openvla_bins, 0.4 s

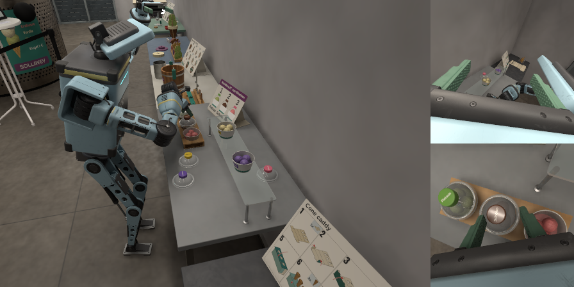R -166 -182 1600, 36 50 79, 72 39 -58, 62. L -292 -718 1475, 61 52 -60, -78 28 -56, 110. Base. Camera 915, 0 -82 -58

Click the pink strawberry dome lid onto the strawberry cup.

159 132 78 127 166 158 143 128 128 128 128 128 128 255 128 128 128
